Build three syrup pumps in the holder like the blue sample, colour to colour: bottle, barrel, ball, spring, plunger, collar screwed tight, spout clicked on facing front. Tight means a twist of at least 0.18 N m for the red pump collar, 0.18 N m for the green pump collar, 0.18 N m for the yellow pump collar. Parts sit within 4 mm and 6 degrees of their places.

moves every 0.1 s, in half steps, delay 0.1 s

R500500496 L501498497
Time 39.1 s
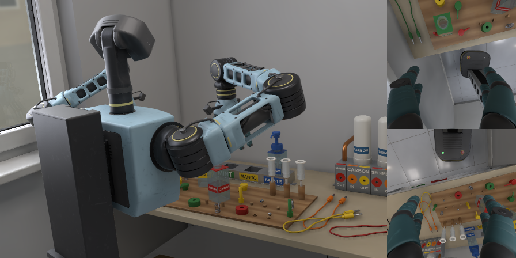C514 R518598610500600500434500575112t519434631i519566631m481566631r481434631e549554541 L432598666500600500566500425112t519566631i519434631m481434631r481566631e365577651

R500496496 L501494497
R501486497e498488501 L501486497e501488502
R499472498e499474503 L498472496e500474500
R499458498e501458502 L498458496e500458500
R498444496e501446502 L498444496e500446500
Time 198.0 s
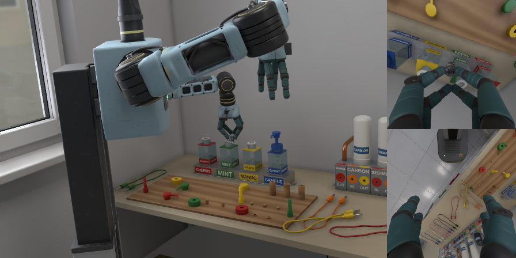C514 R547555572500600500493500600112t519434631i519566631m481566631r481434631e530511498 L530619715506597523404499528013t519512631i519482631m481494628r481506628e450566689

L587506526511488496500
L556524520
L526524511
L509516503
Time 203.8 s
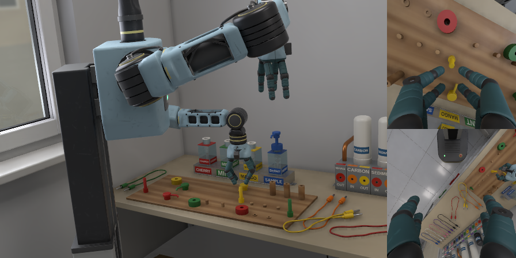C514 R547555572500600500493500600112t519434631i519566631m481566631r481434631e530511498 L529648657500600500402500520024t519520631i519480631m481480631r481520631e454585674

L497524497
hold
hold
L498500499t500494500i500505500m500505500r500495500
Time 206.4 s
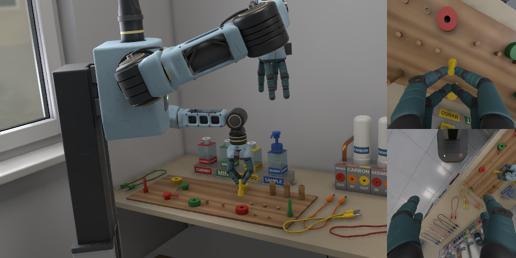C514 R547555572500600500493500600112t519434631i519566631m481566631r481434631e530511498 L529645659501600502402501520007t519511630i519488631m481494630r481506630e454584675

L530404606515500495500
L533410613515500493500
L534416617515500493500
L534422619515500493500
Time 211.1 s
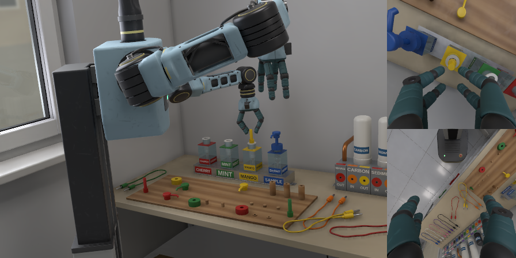C514 R547555572500600500493500600112t519434631i519566631m481566631r481434631e530511498 L547619722504600497402505520023t518520631i519480631m481481631r481519631e478565686

L499464496
hold
L497492497
hold
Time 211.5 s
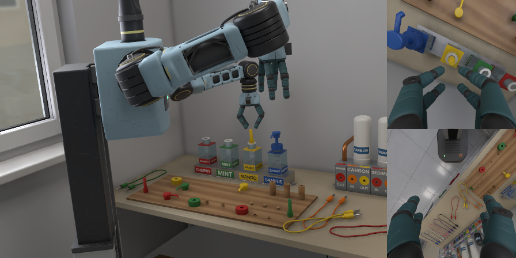C514 R547555572500600500493500600112t519434631i519566631m481566631r481434631e530511498 L547614722500600501402500520024t518520631i519480631m481480631r481520631e479563687

hold
L514496483
L529496470
L529498470
L519504480500500500500
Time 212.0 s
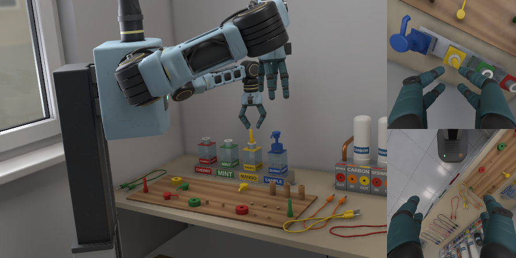C514 R547555572500600500493500600112t519434631i519566631m481566631r481434631e530511498 L550614720500600500402500520024t518520631i519480631m481480631r481520631e480563686

L506514494
L501524504
L501536510
L502542512
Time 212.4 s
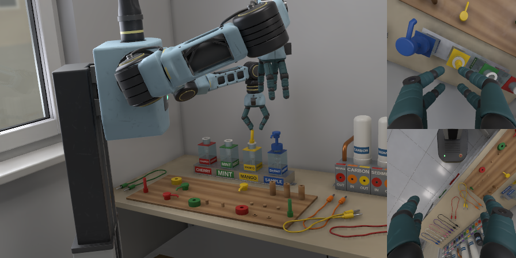C514 R547555572500600500493500600112t519434631i519566631m481566631r481434631e530511498 L552615719500600500402500520023t518519631i519480631m481480631r481520631e483564685

L502528508
hold
L498502499
L495498497
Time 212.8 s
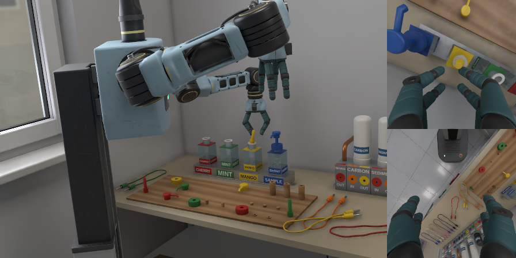C514 R548556572500600500493500600112t519434631i519566631m481566631r481434631e530511498 L553621721500600500402500520024t518520631i519480631m481480631r481520631e485565684

hold
hold
hold
hold
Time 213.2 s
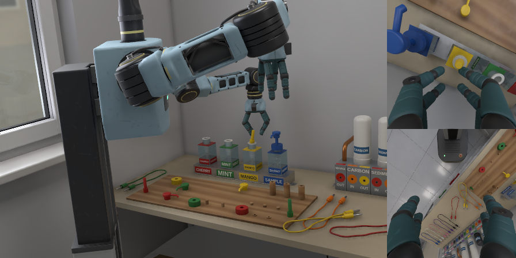C514 R547555572500600500493500600112t519434631i519566631m481566631r481434631e530511498 L552621721500600500402500520024t518520631i519480631m481480631r481520631e485565684

hold
hold
L496492499
L496484499
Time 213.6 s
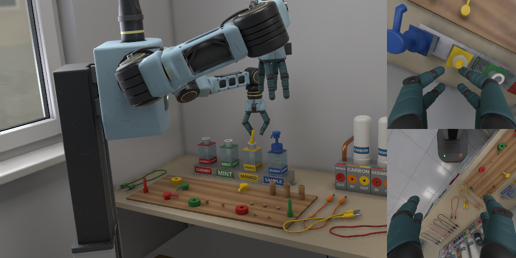C514 R547555572500600500493500600112t519434631i519566631m481566631r481434631e530511498 L552620721500600500402500520024t518520631i519480631m481480631r481520631e485565684

L496464501
L498450499
L497456497
L497472497
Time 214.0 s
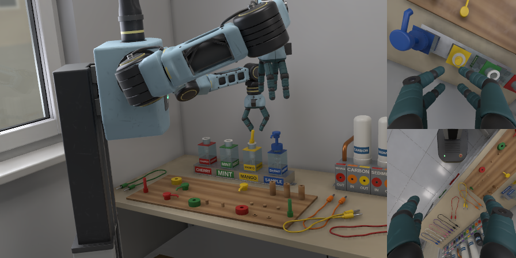C514 R547555572500600500493500600112t519434631i519566631m481566631r481434631e530511498 L552615721500600500402500520024t518520631i519480631m481480631r481520631e484563684

hold
hold
hold
L504500480
L508500466
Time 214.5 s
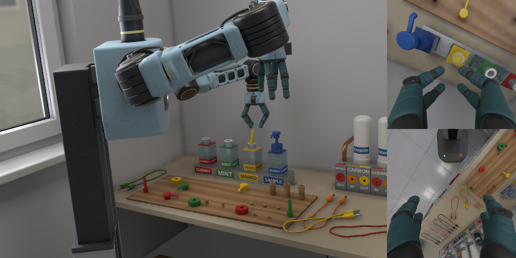C514 R547555572500600500493500600112t519434631i519566631m481566631r481434631e530511498 L552613721500600500402500520024t518520631i519480631m481480631r481520631e484563685

L508502466
L504506478
L501508489
L498508494
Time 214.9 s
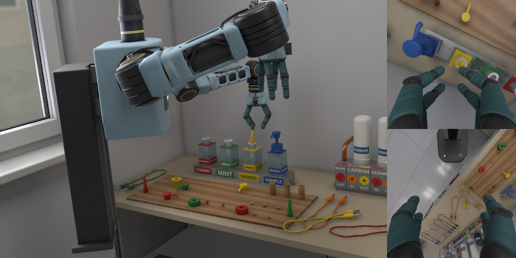C514 R547555572500600500493500600112t519434631i519566631m481566631r481434631e530511498 L554614717500600501402500520024t518520631i519480631m481480631r481520631e484564684

hold
L498504499
L497504503
L496502507t501502501
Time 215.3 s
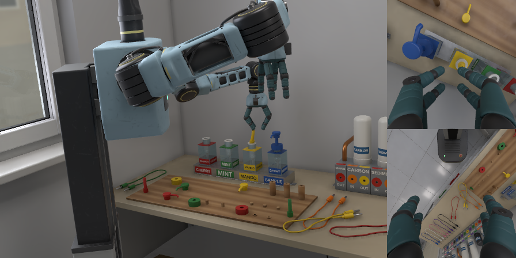C514 R547555572500600500493500600112t519434631i519566631m481566631r481434631e530511498 L554614717500600500402500520022t518518630i519480631m481480631r481520631e484564684

L493502511t501503501
L491500513t501504502
L491500513t500504502
L491502511t500504502
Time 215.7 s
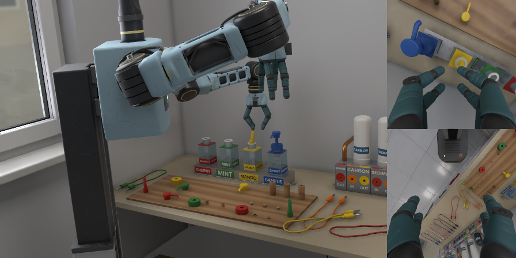C514 R547555572500600500493500600112t519434631i519566631m481566631r481434631e530511498 L553614718500600500402500520022t519518630i519480631m481480631r481520631e484564684

L494502508
L495502504
hold
Lt499502500
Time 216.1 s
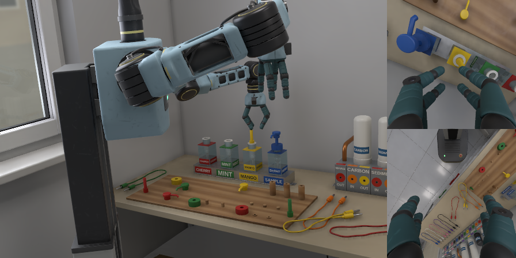C514 R547555572500600500493500600112t519434631i519566631m481566631r481434631e530511498 L553614720500600500402500520024t519521632i519480631m481480631r481520631e484563684

hold
hold
L496510499t500501500
L496520499
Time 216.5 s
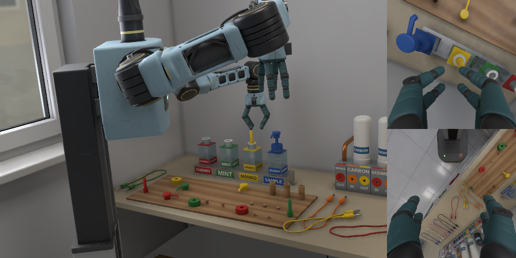C514 R547555572500600500493500600112t519434631i519566631m481566631r481434631e530511498 L553614720500600500402500520025t518521631i519480631m481480631r481520631e484563685

L496532499
L498540501t500501501
L500534500
L500524500
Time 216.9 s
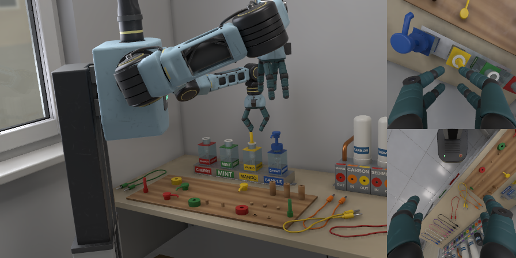C514 R547555572500600500493500600112t519434631i519566631m481566631r481434631e530511498 L552617720500600500402500520024t518520631i519480631m481480631r481520631e485564684

hold
Lt500503502
L500520500499500498500
Lt500504503
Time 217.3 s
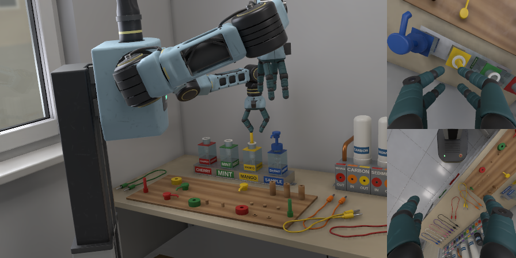C514 R547555571500600500493500600112t519434631i519566631m481566631r481434631e530511498 L552618720499600500402499520022t518519630i519480631m481480631r481520631e486564683

hold
L500514500t501505503
L501502498
L501488498
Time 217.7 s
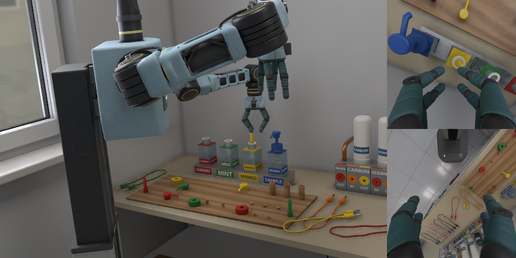C514 R547555572500600500493500600112t519434631i519566631m481566631r481434631e530511498 L552617720499600499402499520022t518519631i519480631m481480631r481520631e486564684

L499478498t501505502
L491468484
L475460460t500499499
L461464422t500497498
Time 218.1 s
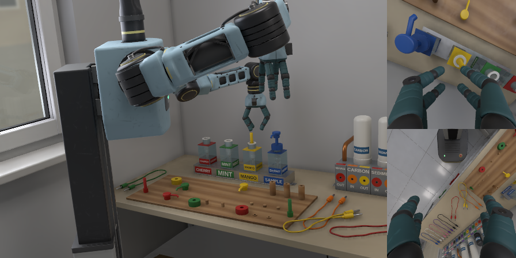C514 R548556573500600500493500600112t519434631i519566631m481566631r481434631e530511498 L552615719500600499402500520027t519524633i519480631m481480631r481520631e484564684

L456476390
L462494367
L472510354
L485524350
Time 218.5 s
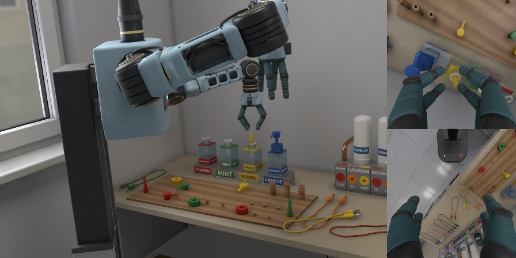C514 R547555572500600500493500600112t519434631i519566631m481566631r481434631e530511498 L547611703501600501402501520024t519521631i519480631m481480631r481520631e473567687

L496534349
L506540350
L513546352
L520550354
